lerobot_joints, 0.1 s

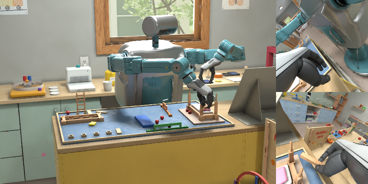R joints 111 10 -91 43 102 -57 18, 722 -28 107, -15 28 -95, 94 35 -4, 1, tips 15 35 124, 16 57 125, 6 44 68. L joints 103 77 -69 132 130 -79 -47, 338 223 121, 0 0 -100, 23 97 0, 22, tips 15 -28 124, 23 -65 125, 6 -65 125. Torso joints 176. Base. Camera 2159 -974 591, -89 38 -24, 39 92 -1
{"right_j1.pos": 111.1, "right_j2.pos": 9.6, "right_j3.pos": -90.6, "right_j4.pos": 43.2, "right_j5.pos": 101.6, "right_j6.pos": -57.3, "right_j7.pos": 18.1, "right_grip.pos": 1, "right_thumb_x.pos": 15.1, "right_thumb_y.pos": 34.9, "right_thumb_z.pos": 123.8, "right_index_x.pos": 16.4, "right_index_y.pos": 57.0, "right_index_z.pos": 125.1, "right_middle_x.pos": 6.3, "right_middle_y.pos": 44.2, "right_middle_z.pos": 68.0, "left_j1.pos": 103.2, "left_j2.pos": 77.2, "left_j3.pos": -69.4, "left_j4.pos": 131.7, "left_j5.pos": 129.8, "left_j6.pos": -78.6, "left_j7.pos": -46.8, "left_grip.pos": 23, "left_thumb_x.pos": 15.3, "left_thumb_y.pos": -28.3, "left_thumb_z.pos": 124.4, "left_index_x.pos": 23.5, "left_index_y.pos": -65.4, "left_index_z.pos": 125.2, "left_middle_x.pos": 6.5, "left_middle_y.pos": -65.3, "left_middle_z.pos": 125.0, "t1.pos": 175.8, "forward.pos": 0.0, "left.pos": 0.0, "turn_left.pos": 0.0}

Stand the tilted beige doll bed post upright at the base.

{"right_j1.pos": 118.0, "right_j2.pos": 7.2, "right_j3.pos": -92.6, "right_j4.pos": 42.3, "right_j5.pos": 103.4, "right_j6.pos": -63.0, "right_j7.pos": 15.5, "right_grip.pos": 0, "right_thumb_x.pos": 16.0, "right_thumb_y.pos": 44.6, "right_thumb_z.pos": 120.7, "right_index_x.pos": 17.8, "right_index_y.pos": 47.7, "right_index_z.pos": 122.0, "right_middle_x.pos": 6.3, "right_middle_y.pos": 44.2, "right_middle_z.pos": 65.7, "left_j1.pos": 103.2, "left_j2.pos": 77.3, "left_j3.pos": -69.3, "left_j4.pos": 131.7, "left_j5.pos": 129.9, "left_j6.pos": -78.7, "left_j7.pos": -46.7, "left_grip.pos": 23, "left_thumb_x.pos": 15.4, "left_thumb_y.pos": -28.1, "left_thumb_z.pos": 124.4, "left_index_x.pos": 23.5, "left_index_y.pos": -64.8, "left_index_z.pos": 125.7, "left_middle_x.pos": 6.5, "left_middle_y.pos": -65.5, "left_middle_z.pos": 124.9, "t1.pos": 175.3, "forward.pos": -0.1, "left.pos": -0.1, "turn_left.pos": 0.0}
